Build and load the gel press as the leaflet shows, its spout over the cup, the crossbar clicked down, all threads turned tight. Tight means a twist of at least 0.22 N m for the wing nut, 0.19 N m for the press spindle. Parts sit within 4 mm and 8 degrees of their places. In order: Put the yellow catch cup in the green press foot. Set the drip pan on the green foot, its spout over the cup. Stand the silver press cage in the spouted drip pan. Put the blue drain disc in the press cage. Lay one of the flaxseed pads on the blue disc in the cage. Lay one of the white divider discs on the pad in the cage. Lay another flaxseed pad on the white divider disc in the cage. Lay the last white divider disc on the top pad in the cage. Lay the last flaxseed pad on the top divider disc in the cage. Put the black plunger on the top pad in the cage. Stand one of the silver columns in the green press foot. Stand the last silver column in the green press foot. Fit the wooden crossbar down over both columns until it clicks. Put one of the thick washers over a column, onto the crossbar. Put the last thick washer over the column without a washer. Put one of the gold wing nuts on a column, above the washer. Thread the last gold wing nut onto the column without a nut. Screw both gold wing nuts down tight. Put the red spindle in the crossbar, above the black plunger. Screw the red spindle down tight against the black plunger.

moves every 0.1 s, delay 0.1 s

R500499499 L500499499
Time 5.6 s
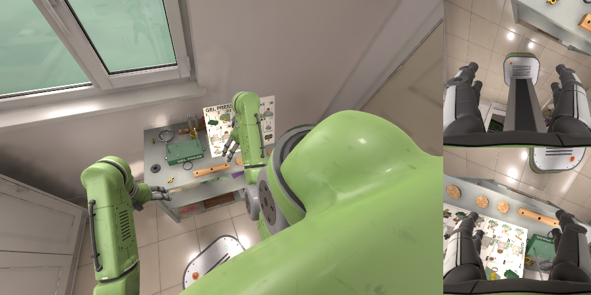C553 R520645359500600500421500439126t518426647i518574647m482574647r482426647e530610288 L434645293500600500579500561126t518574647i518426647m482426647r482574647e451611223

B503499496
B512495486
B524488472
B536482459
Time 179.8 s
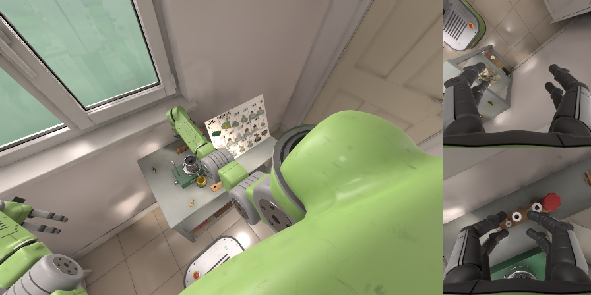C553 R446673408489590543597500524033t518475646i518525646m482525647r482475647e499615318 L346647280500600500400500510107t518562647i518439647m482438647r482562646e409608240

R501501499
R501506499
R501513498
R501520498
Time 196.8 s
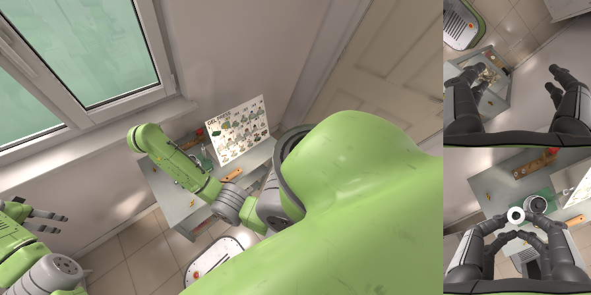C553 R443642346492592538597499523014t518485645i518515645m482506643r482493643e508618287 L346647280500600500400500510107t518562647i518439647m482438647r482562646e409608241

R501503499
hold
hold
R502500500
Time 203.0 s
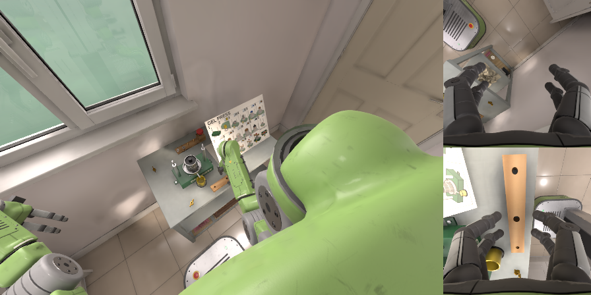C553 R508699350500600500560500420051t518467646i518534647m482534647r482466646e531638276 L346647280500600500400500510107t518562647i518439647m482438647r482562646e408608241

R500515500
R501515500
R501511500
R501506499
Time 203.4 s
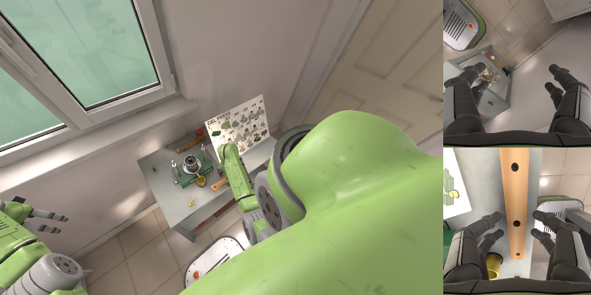C553 R508705350500600500560500420051t518467646i518534647m482534647r482466646e531639277 L346647280500600500400500510107t518562647i518439647m482438647r482562646e408608241

hold
hold
R501500499t500501500i500498500m500498500r500501500
R501501499t500507500i500493500m500493500r500507500
R501502499t500511500i500488500m500488500r500512500
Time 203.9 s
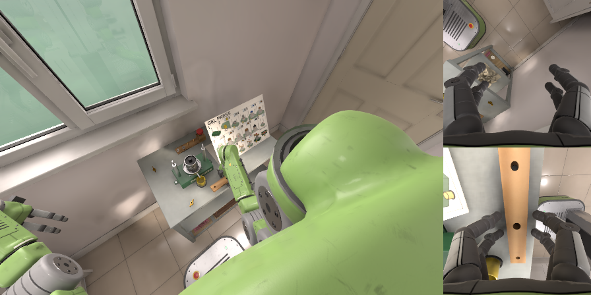C553 R508706350500600500560500420050t518467646i518533647m482533647r482467646e531639276 L346647280500600500400500510107t518562647i518439647m482438647r482562646e408608241

Rt500511500i500488500m500488500r500512500
Rt500503500i500495499m500495499r500505499
Rt500511496i500482493m500482493r500517494
Rt500523490i500466483m500465483r500534484
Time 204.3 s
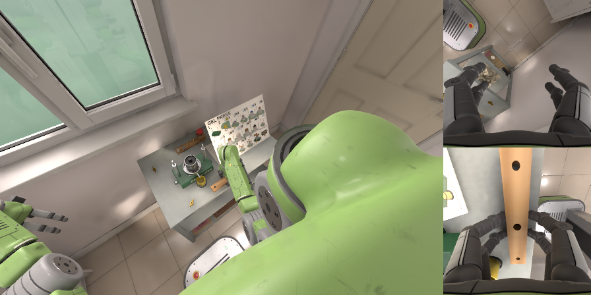C553 R508707350500600500560500420033t518476647i518525647m482524647r482475647e531639276 L346647280500600500400500510107t518562647i518439647m482438647r482562646e408608241

R500500500t501531484i500457475m500457475r500543475
R500498500i500459477m500459477r500542476
R500488500
R498476500t500529486m500459477r500541477
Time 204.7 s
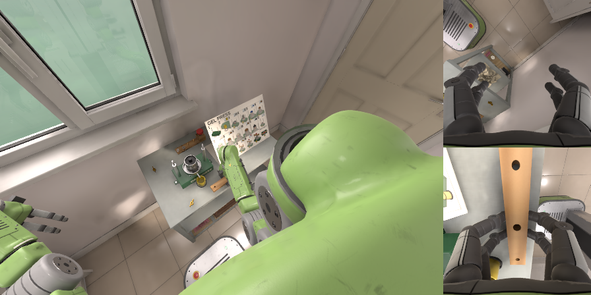C553 R508707350500600500560500420029t519478645i518523645m482522645r482477645e531639276 L346647280500600500400500510107t518562647i518439647m482438647r482562646e408608241

R490463502
R482454504
R475449507
R473450507
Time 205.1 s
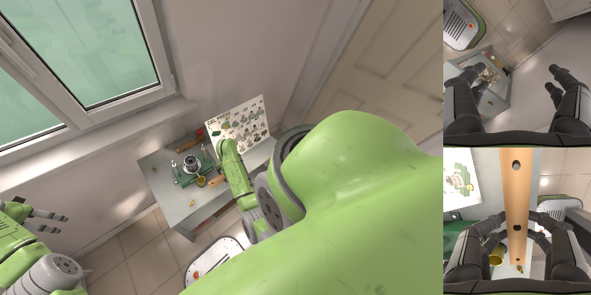C553 R503691351500600500560500420029t519478645i518523645m482523645r482477645e529636280 L346647280500600500400500510107t518562647i518439647m482438647r482562646e408608241

R471451508
R470452508
R468452508
R467455508
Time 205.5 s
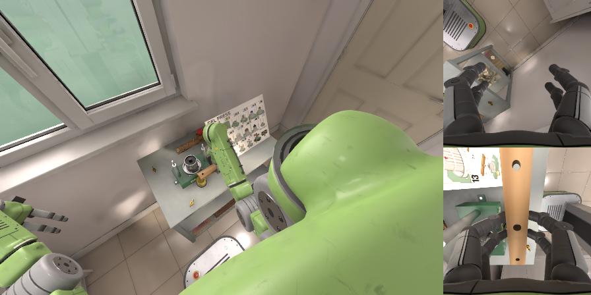C553 R489669355500600500560500420029t519478645i518523645m482522645r482477645e524628289 L346647280500600500400500510107t518562647i518439647m482438647r482562646e409608241

R464457509
R461461510
R456471511
R453483512
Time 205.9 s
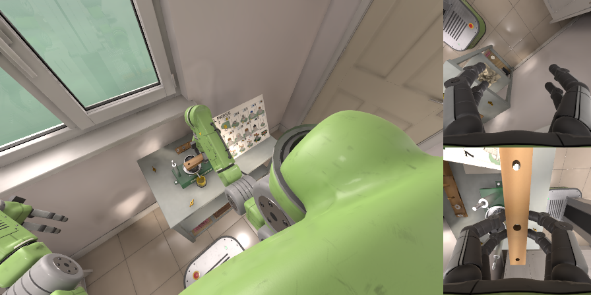C553 R475655359500600500560500420029t519478645i518523645m482522645r482477645e514617300 L346647280500600500400500510107t518562647i518439647m482438647r482562646e409608241

R458495511
R468502508
R483504504
Re499480499
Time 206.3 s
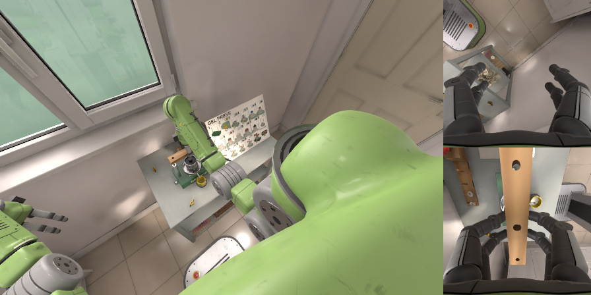C553 R459653363501600499560499420029t519478645i518523645m482522645r482477645e505615306 L346647280500600500400500510107t518562647i518439647m482438647r482562646e409608240

hold
hold
Re502478497
hold
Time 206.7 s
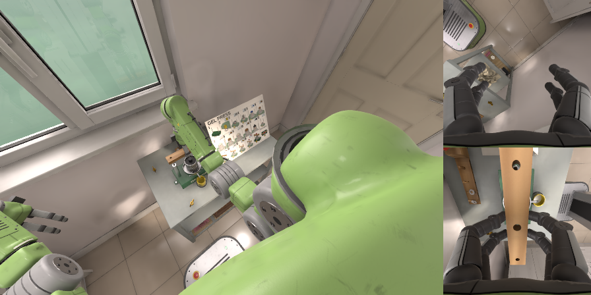C553 R459653363500600500560500420029t519478645i518523645m482522645r482477645e505616306 L346647280500600500400500510107t518562647i518439647m482438647r482562646e409608241

hold
R501500500
R501500500
hold
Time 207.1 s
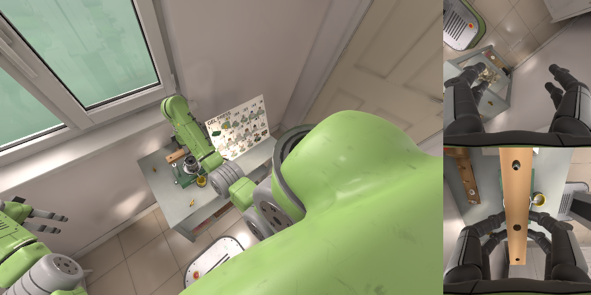C553 R459654363500600500560500420029t519478645i518523645m482522645r482477645e505616306 L346647280500600500400500510107t518562647i518439647m482438647r482562646e409608241

hold
Re502477497
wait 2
R501502499
R501504499500499500500
R501505499
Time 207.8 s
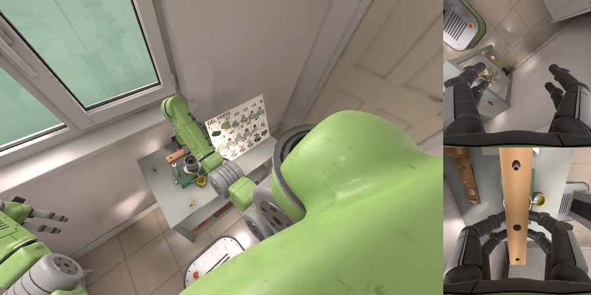C553 R459654363500600500560500420029t519478645i518523645m482522645r482477645e505617306 L346647280500600500400500510107t518562647i518439647m482438647r482562646e409608241

R501504499e500499501
R502504499e500499500
R502504499
hold
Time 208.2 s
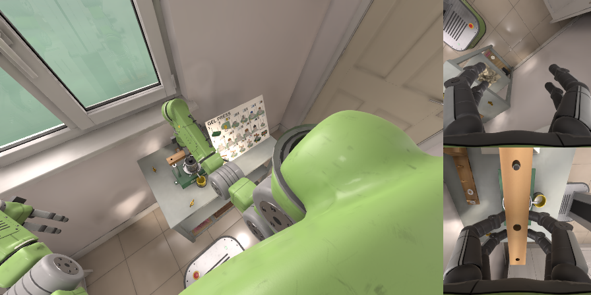C553 R459657363500600500561500421029t519478645i518523645m482522645r482477645e506618306 L346647280500600500400500510107t518562647i518439647m482438647r482562646e409608241

hold
hold
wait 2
R501498499
hold
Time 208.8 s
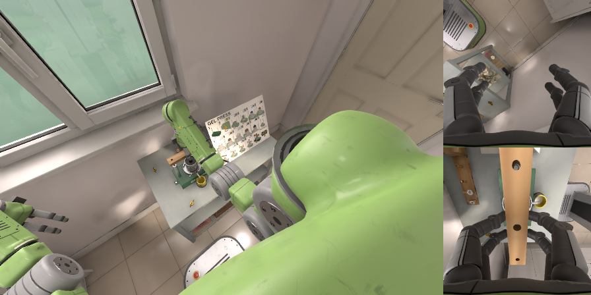C553 R459658363500600500561500421029t519478645i518523645m482522645r482477645e506618306 L346647280500600500400500510107t518562647i518439647m482438647r482562646e409608241

hold
hold
R501503499
R501508499
R501511499t499529486i501459478m501459477r501541477
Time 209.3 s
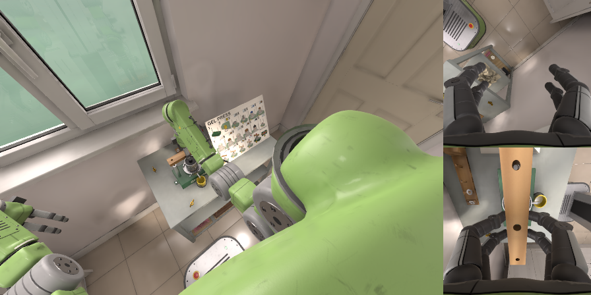C553 R459659363500600500561500421029t519478645i518523645m482522645r482477645e506619306 L346647280500600500400500510107t518562647i518439647m482438647r482562646e409608241

R501513499i501459478m501459477r501541477
R502513500i501459478m501459477r501541477
R502516499i501459477m501459477r501540478
R501514499i501459477m501459477r501540478
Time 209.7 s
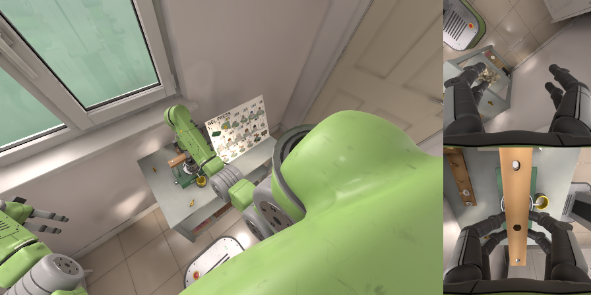C553 R459665363500600500561500421029t518478645i518523645m482523645r482478645e506622305 L346647280500600500400500510107t518562647i518439647m482438647r482562646e409608241

R501512499i501459478m501459477r501540478
R502513498i501459478m501458477r501540478
R502515499
hold
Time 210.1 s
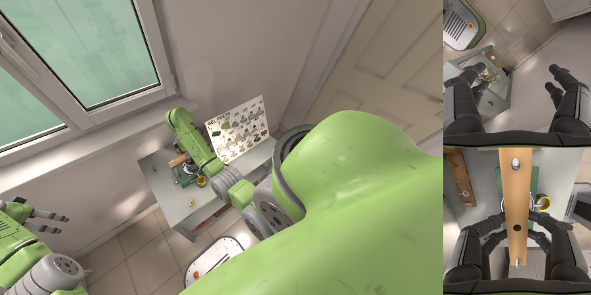C553 R458666364499600501561501421029t518478645i518523645m482523645r482478645e505623307 L346647280500600500400500510107t518562647i518439647m482438647r482562646e408608242

hold
R502509499
R502504498
R502501499
